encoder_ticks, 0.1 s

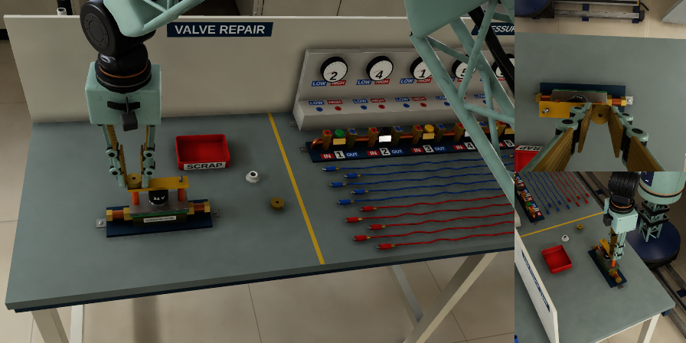R joints -41 48 84 0 48 -133, 702 584 150, 0 0 -100, 10 99 0, 30. Torso joints 157. Camera 5 567 876, 66 -23 -71, -21 -97 12
1582,2591,3007,2048,2595,532,30,157

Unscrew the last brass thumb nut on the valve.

1581,2591,3007,2048,2595,296,1,157
